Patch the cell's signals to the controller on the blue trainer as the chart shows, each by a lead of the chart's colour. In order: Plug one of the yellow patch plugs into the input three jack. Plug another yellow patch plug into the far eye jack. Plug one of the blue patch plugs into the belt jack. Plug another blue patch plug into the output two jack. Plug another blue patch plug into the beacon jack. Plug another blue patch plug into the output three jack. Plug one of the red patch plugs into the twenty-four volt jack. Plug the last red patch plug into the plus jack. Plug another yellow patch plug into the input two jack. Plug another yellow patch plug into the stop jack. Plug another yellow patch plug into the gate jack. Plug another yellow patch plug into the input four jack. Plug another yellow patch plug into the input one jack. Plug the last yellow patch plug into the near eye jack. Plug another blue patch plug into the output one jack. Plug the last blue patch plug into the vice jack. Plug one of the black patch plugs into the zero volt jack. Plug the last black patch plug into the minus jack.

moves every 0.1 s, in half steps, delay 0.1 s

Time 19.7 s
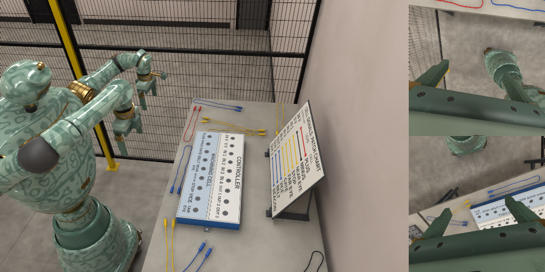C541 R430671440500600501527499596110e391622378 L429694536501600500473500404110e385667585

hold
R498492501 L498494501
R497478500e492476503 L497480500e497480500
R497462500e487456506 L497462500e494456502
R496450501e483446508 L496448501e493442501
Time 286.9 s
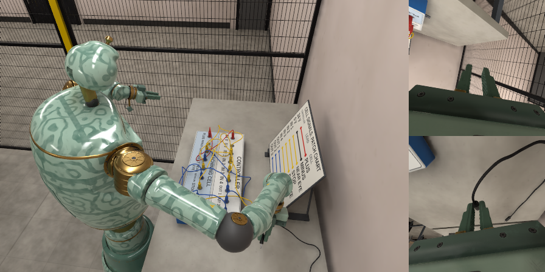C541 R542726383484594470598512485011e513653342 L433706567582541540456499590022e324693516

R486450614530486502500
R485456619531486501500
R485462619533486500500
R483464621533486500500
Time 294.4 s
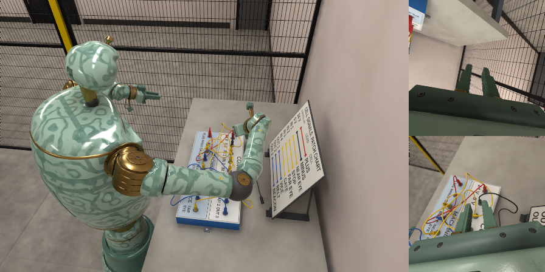C541 R531704494474569567593500537021e519671390 L433706568582541540456499590022e323693516

B519519505
B522521506
B522521506
B519518505
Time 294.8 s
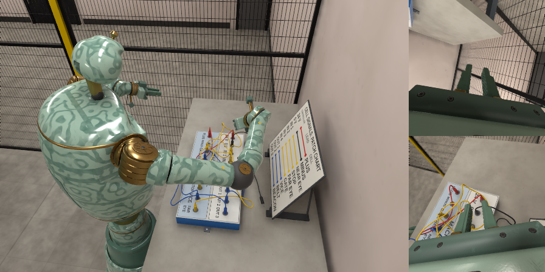C541 R532705509472570566592500538021e522671406 L433706580581541542454499589022e324693528

B514513504
B507507502
hold
hold
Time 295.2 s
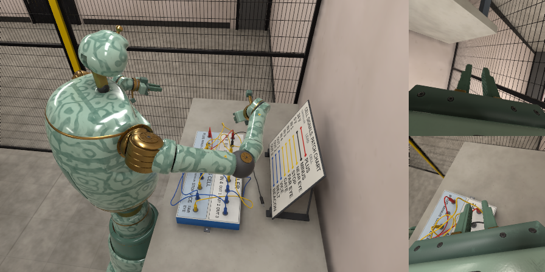C541 R533705516472570566592500539021e524671411 L433706587581542542454499589022e325693532

hold
hold
hold
hold
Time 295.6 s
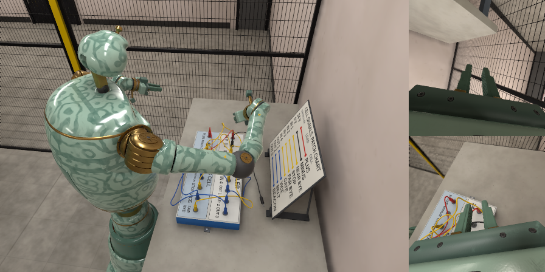C541 R533705516472570566592500539021e523671411 L433706587581541542454499589022e325693532

hold
R500514464488498497503
R502528429472494494500
R505534404458492492500
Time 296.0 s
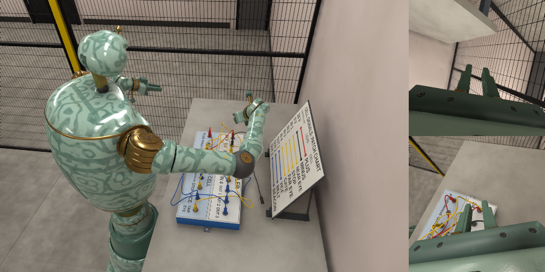C541 R533706513472572563592501540022e524671410 L433706587581541542454499589022e325693532

R505532391446492489500
R507522387440494486500
R510508390442496485500
R509502393441498483500
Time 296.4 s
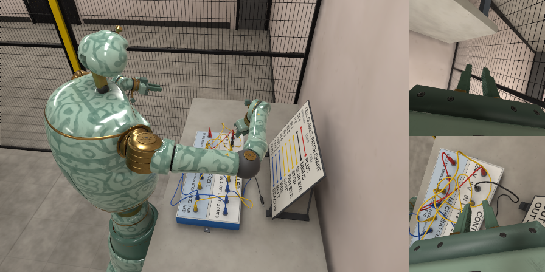C541 R534712489477593528590509543024e527659403 L433706587581541542454499589022e325693532

R512500393439500482500
R514500395441502480500
R515500396443504479500
R518498397443506476500
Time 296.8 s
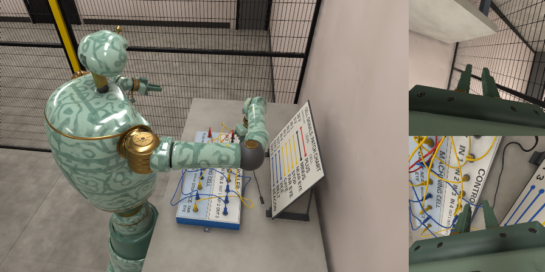C541 R537713467490599488592514537024e528648403 L433706587581541542454499589022e325693532

R522498399443506474500
R527500399445508472500
R533506403446508471500
R540530412452508472500
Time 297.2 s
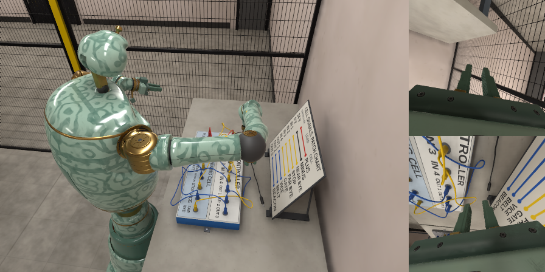C541 R541713448504589455595510528024e528643404 L433706587581541542454499589022e325693532

R546556430462506474500
R546582456476504483500
R539596479488502492500
R525590493495500497500e491574527
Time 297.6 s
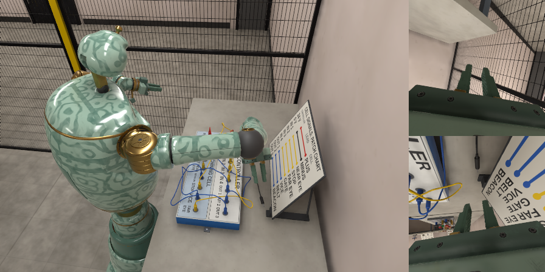C541 R550725433515572432598501522024e528647410 L433706587581541542454499589022e325693532

R514574499
R506542501
R501514502
hold
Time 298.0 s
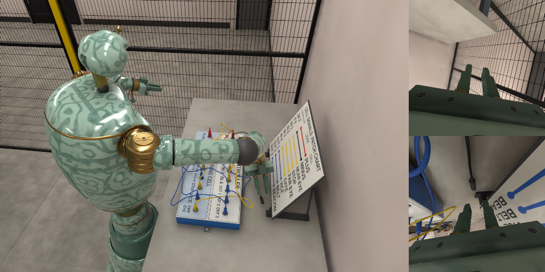C541 R554740433515570430598500521024e526660415 L433706587581541542454499589022e325693532

hold
hold
hold
R498514501
R500528503
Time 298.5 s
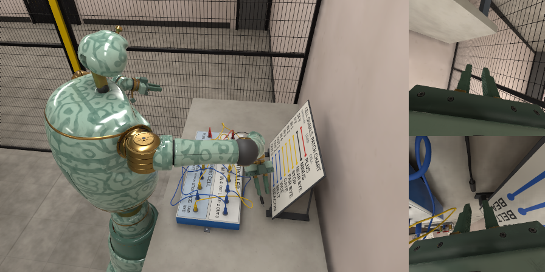C541 R554740433516570430598500522024e526660415 L433706587581541542454499589022e325693532

R498536504
R497538502500500497500
R498532501
R500522500
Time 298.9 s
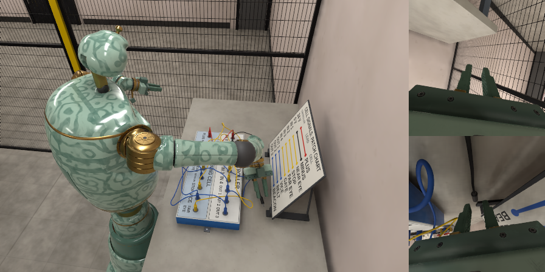C541 R553747433516570430598499521024e524665417 L433706587581541542454499589022e325693532

R500516500
R500512500
hold
hold
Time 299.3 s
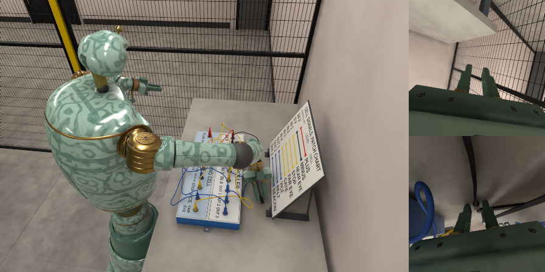C541 R553751433516570430598499521024e523668419 L433706587581541542454499589022e325693532

hold
R500504500501500502476
hold
hold
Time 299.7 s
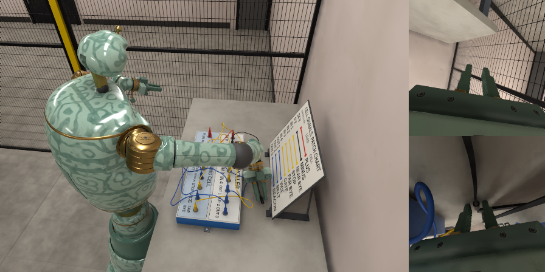C541 R553751434516570430598499521012e523668419 L432706587581541542454499589022e325693532

hold
hold
hold
R502470499
R502434499
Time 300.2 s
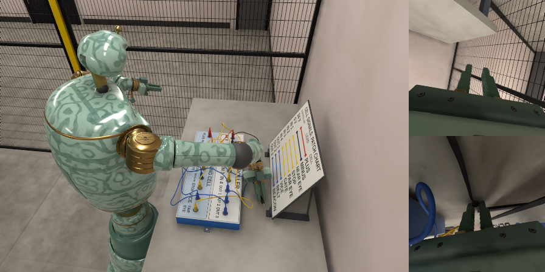C541 R553751434515570430598500521012e524666418 L433706587581541542454499589022e325693532

R500404497
R498390497
R497382500
R499386498e507424479
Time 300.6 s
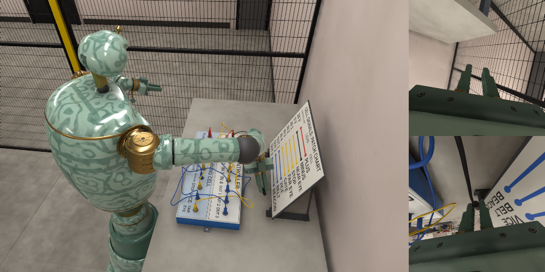C541 R554733434517571431598499522012e527654413 L433706587581541542454499589022e325693532

R499402498e502438483
R498424497
R499456498
R500484500
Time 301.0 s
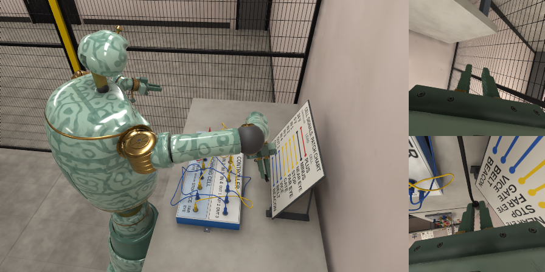C541 R553713433516571431598499522012e528640409 L433706587581541542454499589022e325693532

hold
hold
hold
R484504518504496502500
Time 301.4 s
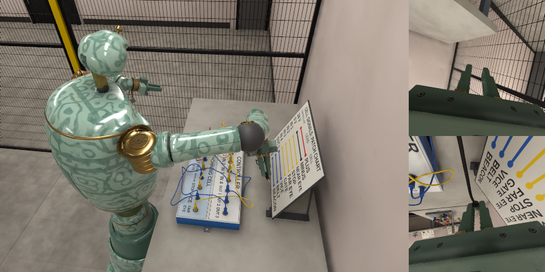C541 R553711433516570431598499521012e528639409 L433706587581541542454499589022e325693532

R468508543512490506500
R451506570524480511500
R436502587537476514500
R429494594545476518500
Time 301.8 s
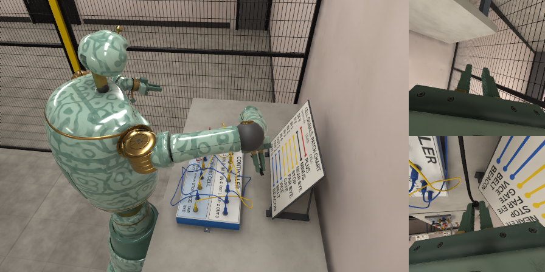C541 R547712442518577438596501529011e528639410 L433706587581541542454499589022e325693532

R429484597550478521500
R431482596554482523500e503530472
R432486592554486523500e503542475
R434488591554492523500
